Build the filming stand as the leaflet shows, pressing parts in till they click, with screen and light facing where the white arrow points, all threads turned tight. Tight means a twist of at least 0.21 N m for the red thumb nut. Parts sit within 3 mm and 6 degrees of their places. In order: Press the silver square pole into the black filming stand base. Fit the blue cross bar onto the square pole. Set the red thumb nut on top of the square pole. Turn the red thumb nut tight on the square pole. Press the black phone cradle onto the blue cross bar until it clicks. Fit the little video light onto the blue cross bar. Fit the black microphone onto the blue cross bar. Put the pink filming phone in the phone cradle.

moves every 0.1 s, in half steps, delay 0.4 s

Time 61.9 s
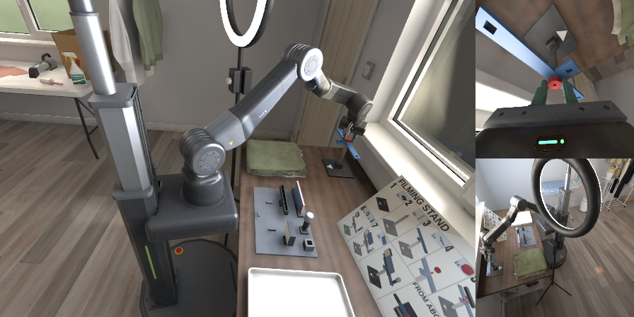C535 R645639494525590534420500560029e553541446

R500498498498500500500
R498498498493500505500
R498500498488500510500
R498502498482500513500
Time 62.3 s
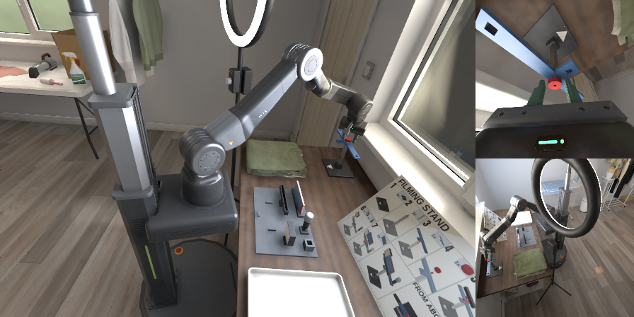C535 R645639494525590534420500560038e553541446

R500502498476500516500
R498502498475500518500
R497502496475500518500
R497500496477500518500
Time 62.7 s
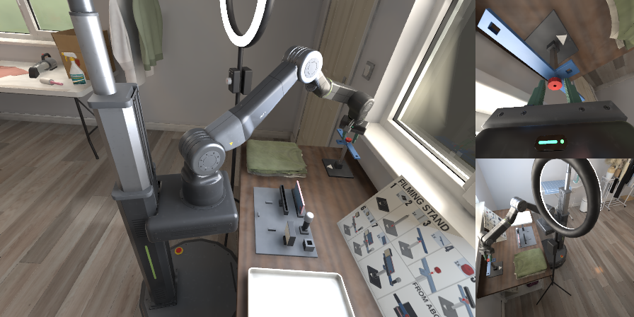C535 R645639494520594528420500560038e554543447

R497500496480500515500
R497500496486500511500
R497500496491500506500
hold
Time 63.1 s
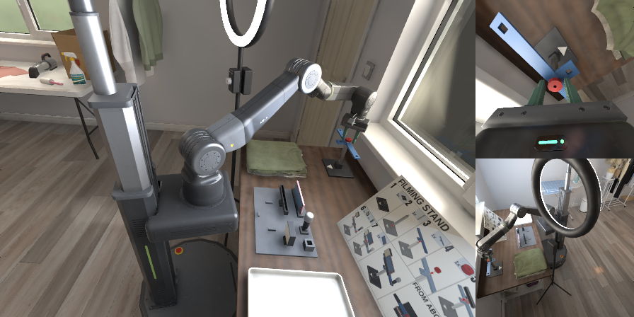C535 R645640493507599510420500560038e557553453

R500498498
hold
hold
R498498500
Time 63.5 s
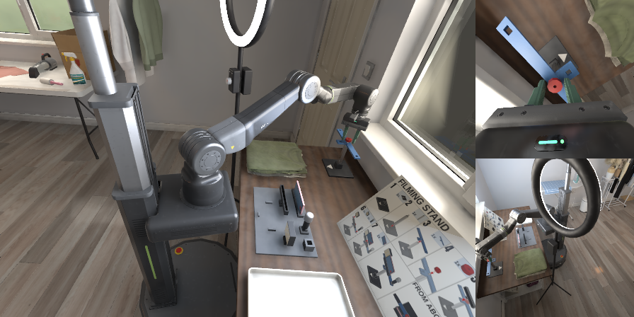C535 R645640493500600500420500560038e560564457

R498500500500500500488
R498500500
hold
hold
R498498498500508500500
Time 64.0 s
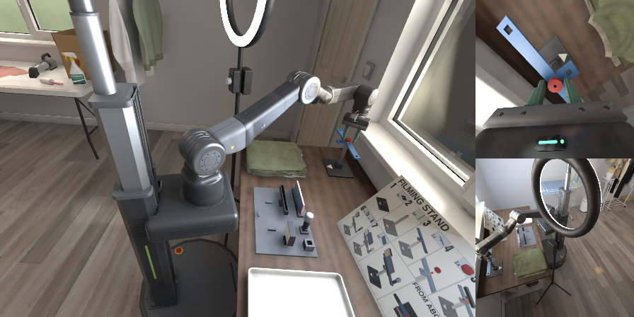C535 R645640494500600500420500560038e561565457

R498498498500544500500
R498498498500584500500
R498498498500604500500
R498498498502608500500
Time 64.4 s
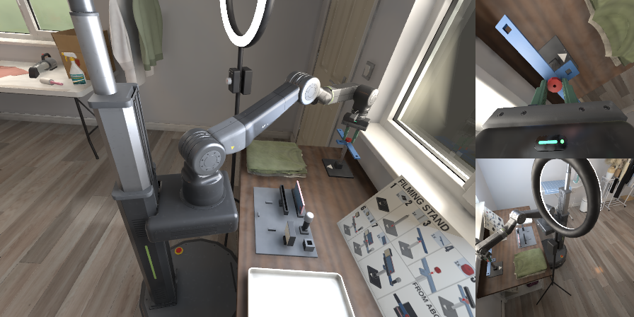C535 R645640494500600500420500560029e561565457

R498498498502608500500
R498496498500606500500
R498496498500606500500
R498496498502608500500
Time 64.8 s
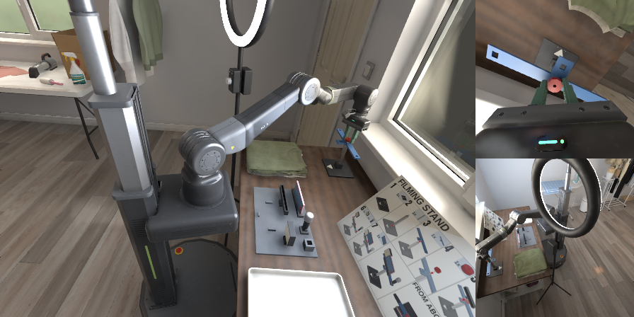C535 R645640494500600500461500592029e561566457

R498496500502608500500
R498496500500608500500
R498496500500608500500
R498496500502606500500
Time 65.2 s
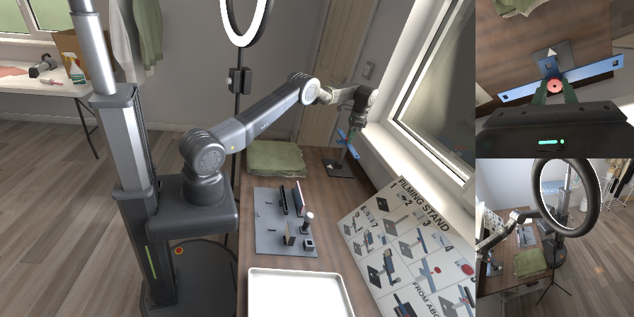C535 R645640494500600500539500592029e561566457

R498496500502606500500
R498496500500608500500
R498496500500608500500
R498496500502600498510
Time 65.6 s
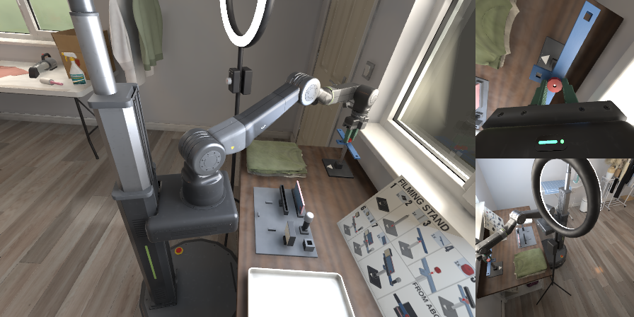C535 R645640494500600499594501535029e561566457

R498496500502562498508
R500496500500522500500
hold
R497500496500492500500
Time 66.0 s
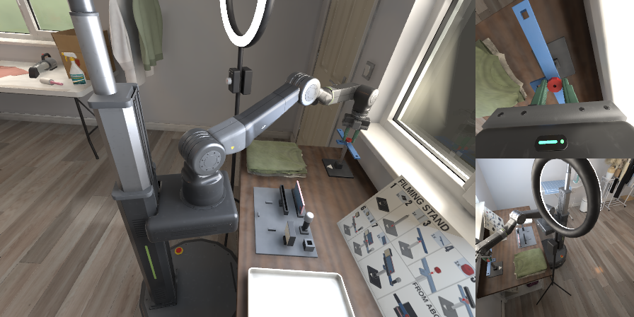C535 R645640494499600499590500457029e561566457

R497498496502454500500
R498496498502414500500
R500498498500394500500
R497498496500390500500
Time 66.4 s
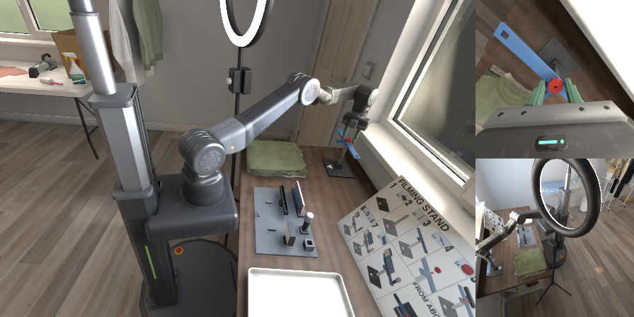C535 R645640494500600500575500434037e561566458

R497498496500390500500
R497496496500392500500
R498500498500392500500
R498500498502390500500
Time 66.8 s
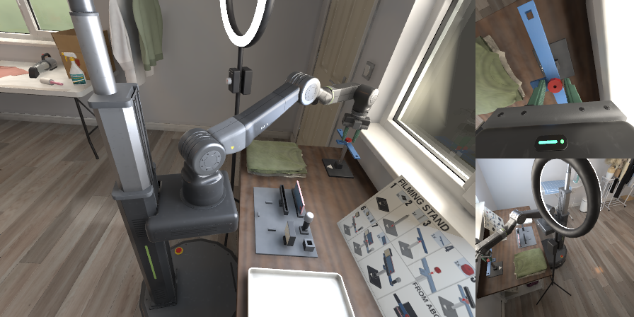C535 R645640494500600500598500482037e561566457

R498498498502390500500
R499496496500390500500
R499498496500390500500
R498498498500390500500
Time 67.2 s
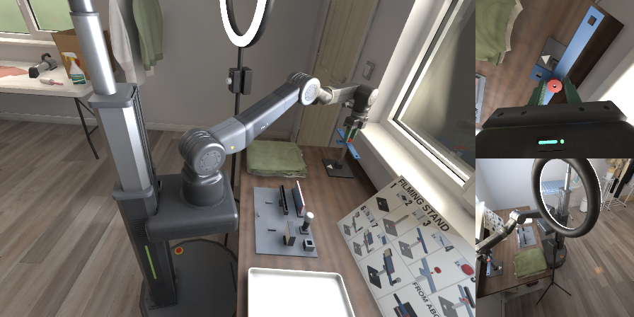C535 R645640494500600500581500559037e561566457

R498498498500392500500
R498498498500392500500
R497498496500390500500
R497496496500390500500
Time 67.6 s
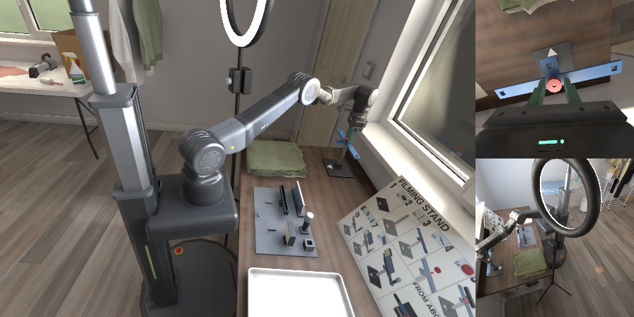C535 R645640494500600500511500599037e561566457

R498496498502390500500
R498498498502390500500
R499498496500392498500
R499498496500392498500
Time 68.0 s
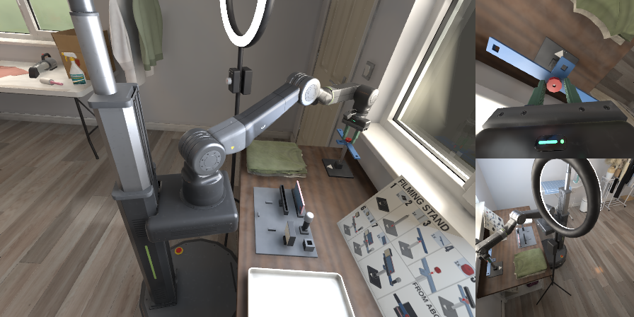C535 R645640494499600500435500576037e561566457

R498498498500390500500
R498498498500390500500
R498498498500390500500
R498498498500390500500
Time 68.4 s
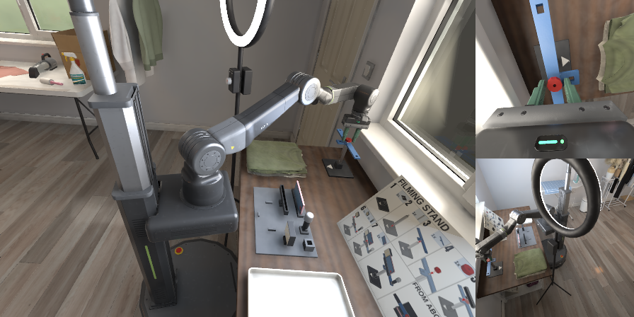C535 R645640494500600500400500504037e561566457

R498498498500392500500
R497498496502392500500
R499498496502390500500
R499498496500398500500
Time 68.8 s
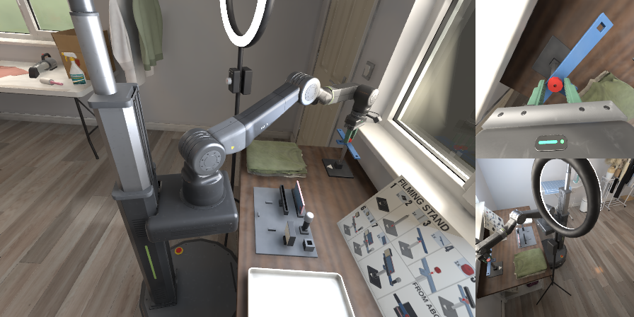C535 R645640494500600500430500429037e561566457

R498498498500436500500
hold
hold
R498498498500500500489
